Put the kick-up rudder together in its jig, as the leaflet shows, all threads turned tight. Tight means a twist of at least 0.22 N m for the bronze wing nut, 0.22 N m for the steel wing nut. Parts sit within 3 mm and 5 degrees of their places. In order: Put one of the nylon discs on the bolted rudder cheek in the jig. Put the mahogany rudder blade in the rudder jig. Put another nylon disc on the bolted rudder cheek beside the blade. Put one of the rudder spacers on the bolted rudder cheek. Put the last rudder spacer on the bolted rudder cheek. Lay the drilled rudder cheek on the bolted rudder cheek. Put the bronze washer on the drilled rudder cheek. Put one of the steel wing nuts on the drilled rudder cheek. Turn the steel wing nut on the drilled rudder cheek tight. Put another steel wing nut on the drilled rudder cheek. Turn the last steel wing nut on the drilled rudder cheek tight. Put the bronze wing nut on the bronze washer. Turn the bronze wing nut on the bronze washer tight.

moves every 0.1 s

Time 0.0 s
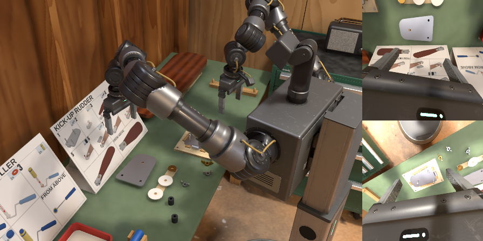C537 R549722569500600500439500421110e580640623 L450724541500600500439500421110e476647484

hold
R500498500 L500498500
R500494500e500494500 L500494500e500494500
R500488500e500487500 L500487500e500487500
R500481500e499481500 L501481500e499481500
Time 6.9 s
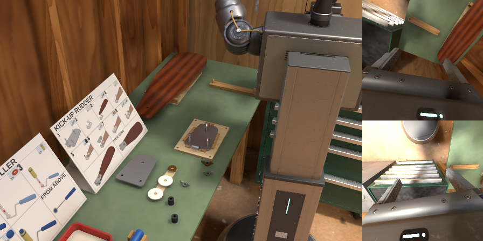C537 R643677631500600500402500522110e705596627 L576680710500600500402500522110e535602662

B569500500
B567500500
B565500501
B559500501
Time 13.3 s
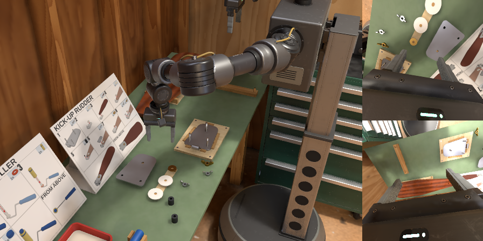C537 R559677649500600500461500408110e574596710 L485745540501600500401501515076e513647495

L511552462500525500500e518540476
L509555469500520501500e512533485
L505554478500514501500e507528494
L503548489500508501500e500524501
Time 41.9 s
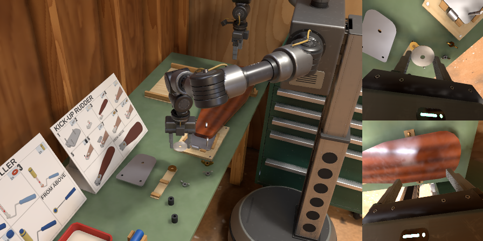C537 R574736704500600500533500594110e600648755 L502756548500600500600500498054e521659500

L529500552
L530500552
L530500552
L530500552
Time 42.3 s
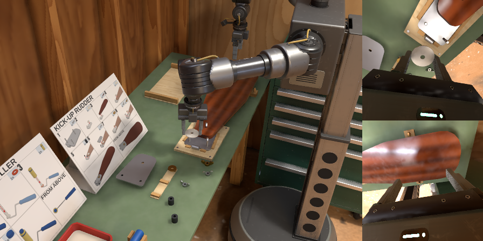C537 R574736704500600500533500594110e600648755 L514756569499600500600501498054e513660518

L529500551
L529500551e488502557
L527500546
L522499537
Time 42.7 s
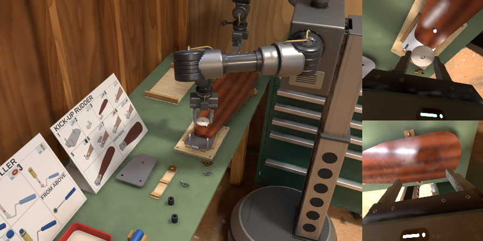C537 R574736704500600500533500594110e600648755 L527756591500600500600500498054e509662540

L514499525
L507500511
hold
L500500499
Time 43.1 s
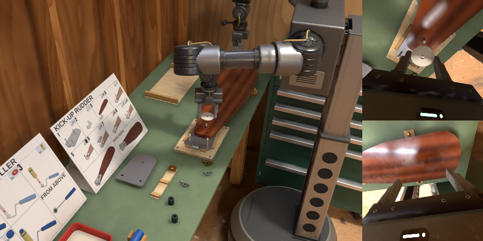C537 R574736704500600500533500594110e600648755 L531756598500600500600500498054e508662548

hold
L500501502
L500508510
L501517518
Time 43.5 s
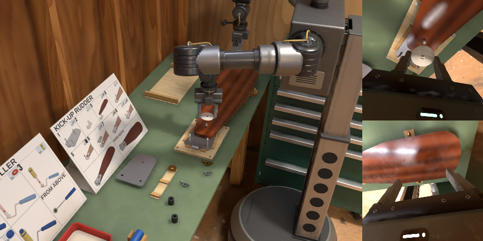C537 R574736704500600500533500594110e600648755 L531757599500600500600500498054e508663549

L500524516
L500526508
L499520501
L500513499
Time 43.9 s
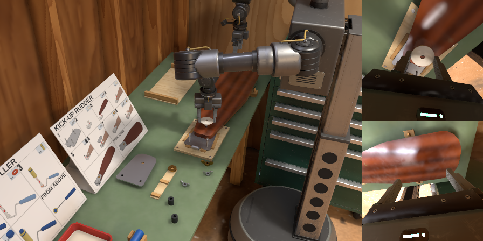C537 R574736705500600500533500594110e600648755 L531766603500600499600500498054e509671554

L500511499
L501514500
L500515500
L500514500
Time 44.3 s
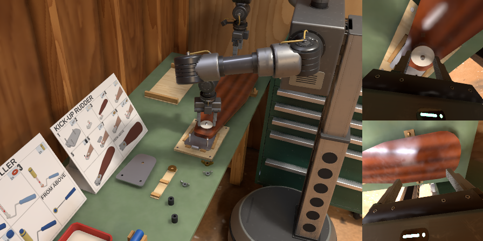C537 R574736704500600500533500594110e600648755 L531771603500600500600500498054e510675554

L500509499
hold
hold
L501500500
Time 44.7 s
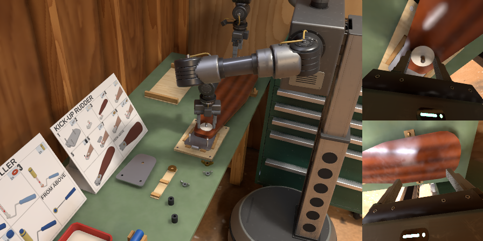C537 R574736704500600500533500594110e600648755 L531774603500600500600500498054e510677554

hold
L500500500500500500514
hold
hold
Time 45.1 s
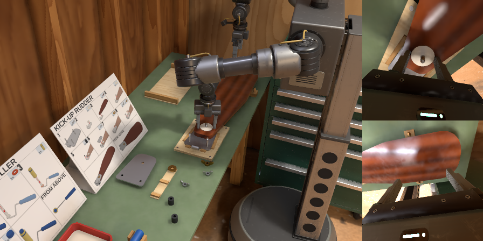C537 R574736704500600500533500594110e600648755 L531774603500600500600500498059e510677554

hold
L500492500
L500477500
L497464492
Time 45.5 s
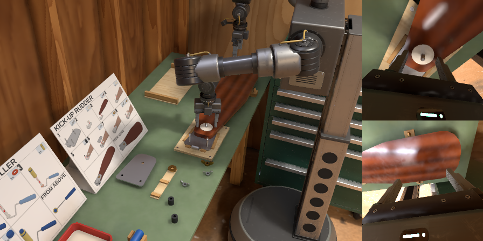C537 R573736704500600500533500594110e600648755 L531770603500600500600500498068e510674554

L492458477e496463473
L486465460
L481481446
L479496438
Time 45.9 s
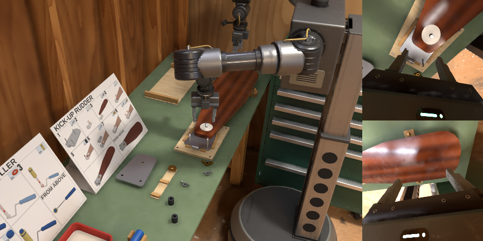C537 R574736704500600500533500594110e600648755 L526757590499600500600501498068e509662538

L478500436
L478500437
L478500437e524494435
L478500437e527494441
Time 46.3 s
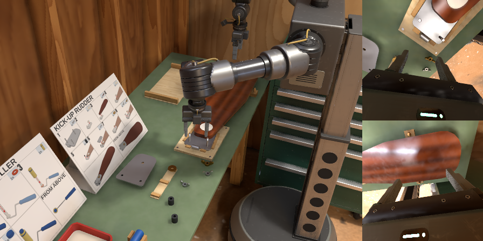C537 R573736704500600500533500594110e600648755 L517757565500600500600500498068e516661511

L478500436e530494446
L478500436
L478500437
L478500437
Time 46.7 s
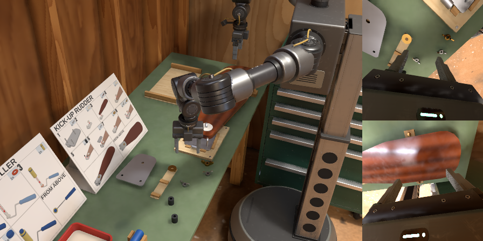C537 R574736704500600500533500594110e600648755 L508757540500600500600500498068e528659490

L478500437
L478501438
L478503438
L480513444e514503488
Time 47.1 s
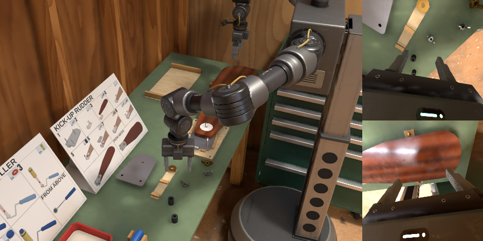C537 R574736704500600500533500594110e600648755 L499758515500600500600500498068e538660479

L484529454e502508498
L489539469
L495538485
L499528497
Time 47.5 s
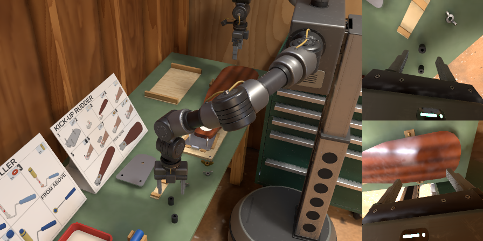C537 R573736704500600500533500594110e600648755 L494771501500600500600500498068e538664479

L500514501
L500503501
hold
hold
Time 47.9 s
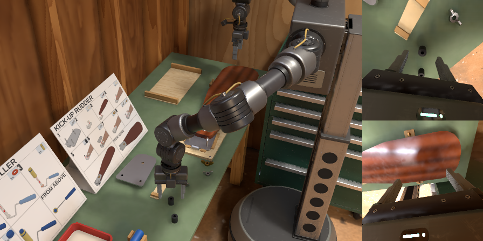C537 R574736704500600500533500594110e600648755 L494774501500600500600500498068e537666480

L500500501500500500478
hold
hold
hold
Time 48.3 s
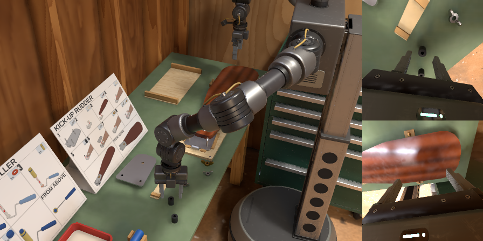C537 R574736704500600500533500594110e600648755 L494774501500600500600500498047e537666480

hold
hold
L500501500
L500506501
L501512502
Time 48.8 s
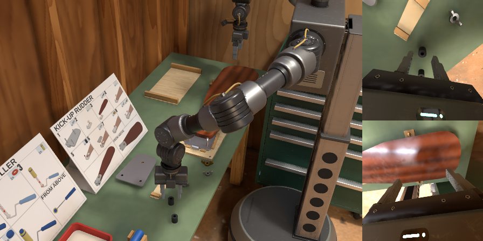C537 R574736704500600500533500594110e600648755 L494775501500600500600500498046e537666480

L501516501
L501516500
L500511500
hold
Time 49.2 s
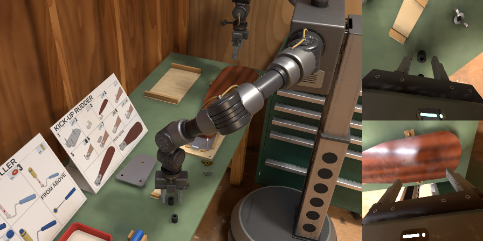C537 R573736704500600500533500594110e600648755 L494781502500600500600500498046e536669482

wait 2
L500499500500500500460
L500500500500500500460
L500500500500500500460
L500500500
hold
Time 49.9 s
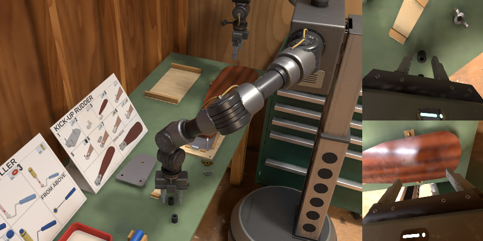C537 R574736704500600500533500594110e600648755 L494781502500600500600500498046e535669482

hold
hold
L500500500500500500469
hold
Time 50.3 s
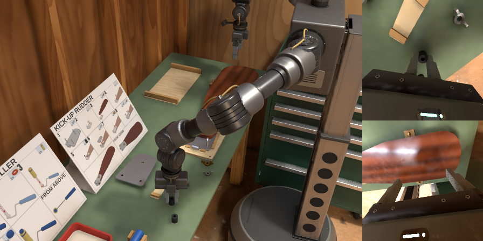C537 R574736704500600500533500594110e600648755 L494781502500600500600500498020e535669482

hold
L500491500
L500474500
L500454502
L501440505
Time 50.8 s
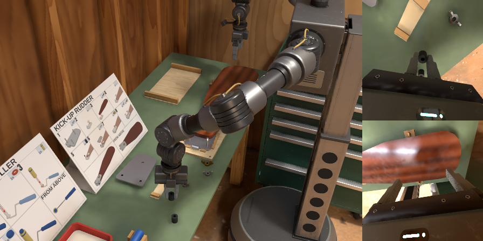C537 R573736704500600500533500594110e600648755 L494772502499600500600501498020e538665479

L505444517
L509460537
L512479553e485488513
L512492561
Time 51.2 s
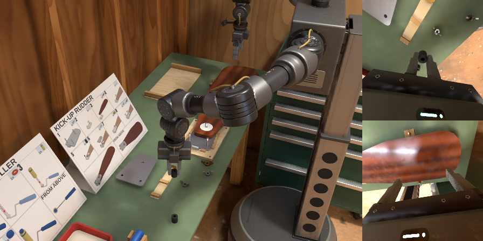C537 R574736704500600500533500594110e600648755 L497755514499600500600501498020e538658479

L513498563
L514500563
L514500562
L514500563e470499540
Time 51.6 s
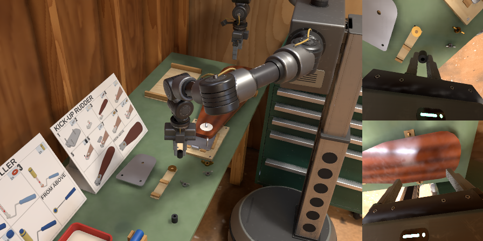C537 R574736704500600500533500594110e599648755 L502754539500600500600500498020e527658491

L514500563
L513500563
L513500563
L514500562
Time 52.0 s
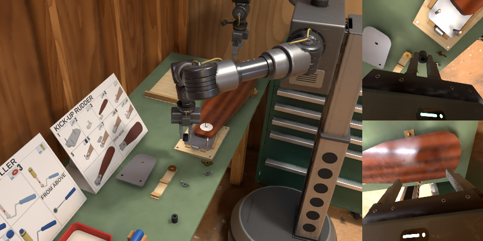C537 R573736704500600500533500594110e599648755 L508754564500600500600500498020e516659511

L513499556e481500552
L511500547
L506499531
L503500514
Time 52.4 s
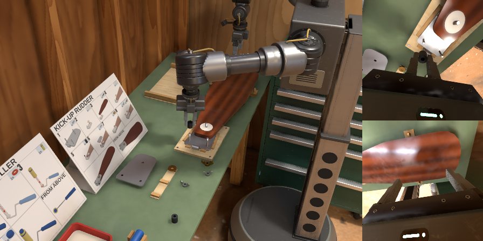C537 R574736704500600500533500594110e600648755 L513754583500600499600500498020e510659529

hold
L500500499
hold
L500502501
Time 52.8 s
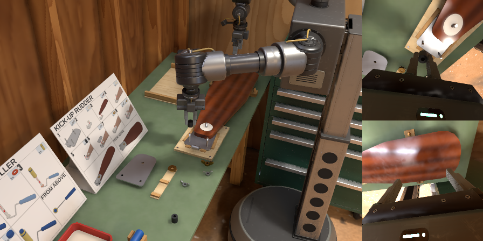C537 R574736704500600500533500594110e600648755 L513754584500600500600500498020e510659529

L499513504
L499524505
L499526504
L499521501
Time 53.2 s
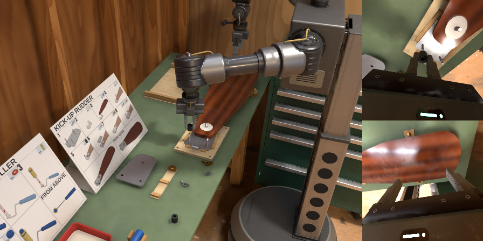C537 R574736704500600500533500594110e600648755 L512760585500600500600500498020e510665532

L500514500
L501510500
L501512500
L500516500
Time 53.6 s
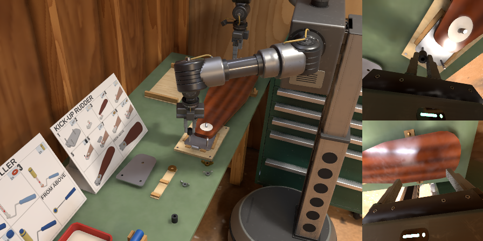C537 R574736704500600500533500594110e600648755 L512767585500600500600500498020e510668532

L500519499
L500520499
L500518500
L500515500
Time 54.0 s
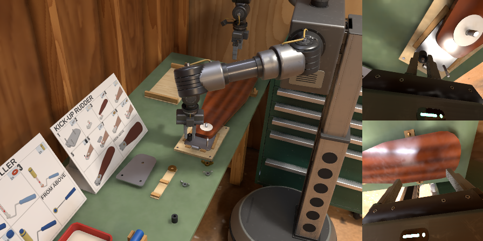C537 R574736704500600500533500594110e600648755 L512775585500600500600500498020e511674533

L500508500
hold
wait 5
L500500500500500500515
hold
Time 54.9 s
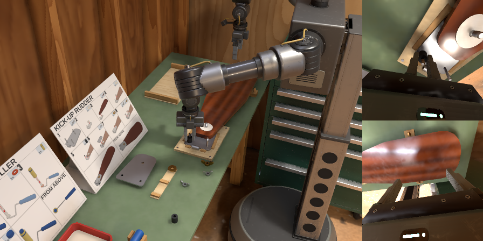C537 R574736704500600500533500594110e600648755 L512776585500600500600500498020e511675534

hold
hold
L500499500
L500487500
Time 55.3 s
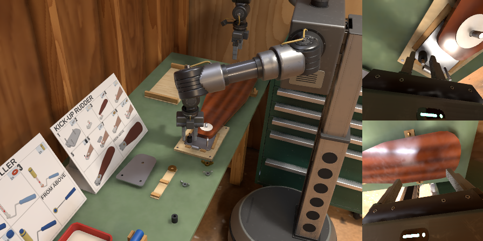C537 R574736704500600500533500594110e600648755 L512776585500600500600500498035e511675534

L500472499
L499458491500499500500
L498451479500498500500
L495463461500497500500
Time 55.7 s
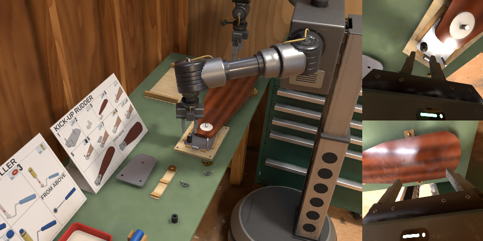C537 R573736704500600500533500594110e600648755 L512765583500600500600500499035e511665528

L493481445500496500500
L492496434500495499500
L491500432500495499500e526494442
L491500433500495500500
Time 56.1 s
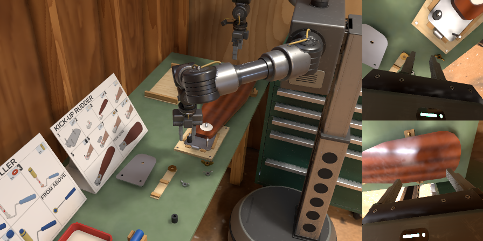C537 R574736704500600500533500594110e600648755 L509757562500600501600500505035e519661505

L492500434499496500500
L492499434499495500500
L491500433500495500500
L491500433500495500500
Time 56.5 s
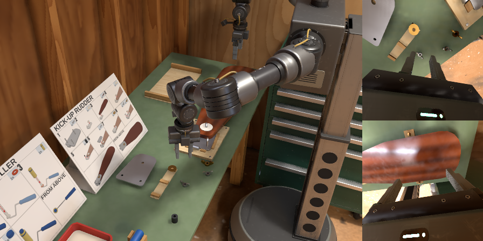C537 R574736704500600500533500594110e600648755 L505757532500600500599500512035e532660486

L491501433500495500500
L492500434499495500500e530497473
L492500435499496500500e526497479
L491501435499496500500
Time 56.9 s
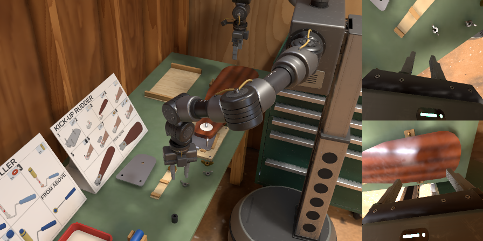C537 R574736704500600500533500594110e600648755 L501757506500600500598500518035e544660474

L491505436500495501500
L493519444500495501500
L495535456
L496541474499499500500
